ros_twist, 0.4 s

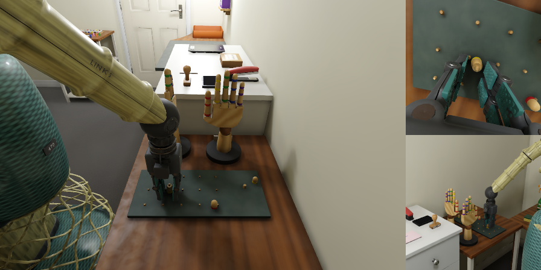R 591 -139 39, 1 0 -100, 100 -4 1, 29. Base. Camera 674 -525 506, 2 81 -58, 100 -1 2

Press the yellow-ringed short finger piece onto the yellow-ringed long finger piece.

twist: {linear: {x: 0.001, y: 0.000, z: -0.001}, angular: {x: 0.00, y: 0.00, z: 0.02}}
gripper: {position: 0.000}
cmd_vel: {linear: {x: 0.000, y: 0.000}, angular: {z: 0.000}}
